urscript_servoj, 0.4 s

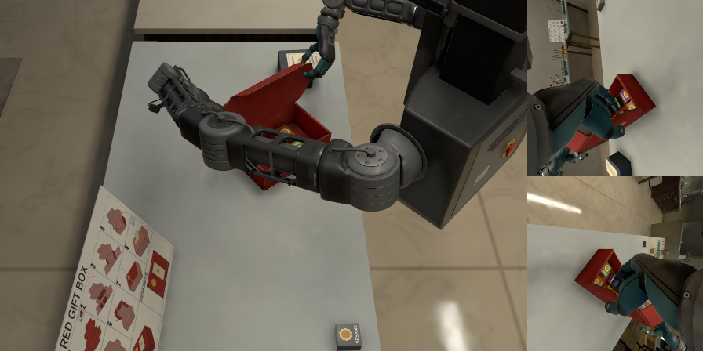R joints 55 42 -58 71 105 -87 -158, 580 -212 201, 41 53 -74, -91 33 -26, 33, tips 15 23 124, 21 71 125, 4 71 125, -12 72 122. L joints 79 21 -99 43 -47 85 2, 621 120 198, 25 -61 -75, 96 9 25, 33, tips 15 -23 125, 21 -71 126, 4 -71 126, -12 -72 121. Torso joints 450. Base. Camera -315 910 1416, 44 -46 -77, -72 -70 1
servoj([0.9567, 0.7308, -1.0046, 1.2401, 1.8336, -1.5151, -2.7630]) # right
rq_move(168) # right
set_thumb([0.015, 0.023, 0.124]) # right
set_index([0.021, 0.071, 0.125]) # right
set_middle([0.004, 0.071, 0.125]) # right
set_ring([-0.012, 0.072, 0.122]) # right
servoj([1.3792, 0.3700, -1.7348, 0.7527, -0.8176, 1.4910, 0.0314]) # left
rq_move(168) # left
set_thumb([0.015, -0.023, 0.125]) # left
set_index([0.021, -0.071, 0.126]) # left
set_middle([0.004, -0.071, 0.126]) # left
set_ring([-0.012, -0.072, 0.121]) # left
set_torso([0.450])
set_base([0.000, 0.000, 0.0000])

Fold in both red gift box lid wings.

servoj([0.9562, 0.7312, -1.0045, 1.2409, 1.8336, -1.5145, -2.7628]) # right
rq_move(211) # right
set_thumb([0.015, 0.032, 0.124]) # right
set_index([0.021, 0.064, 0.125]) # right
set_middle([0.004, 0.061, 0.125]) # right
set_ring([-0.012, 0.062, 0.122]) # right
servoj([1.3795, 0.3707, -1.7347, 0.7537, -0.8179, 1.4907, 0.0319]) # left
rq_move(220) # left
set_thumb([0.015, -0.033, 0.125]) # left
set_index([0.021, -0.060, 0.126]) # left
set_middle([0.004, -0.060, 0.126]) # left
set_ring([-0.012, -0.065, 0.121]) # left
set_base([0.000, 0.000, -0.0001])
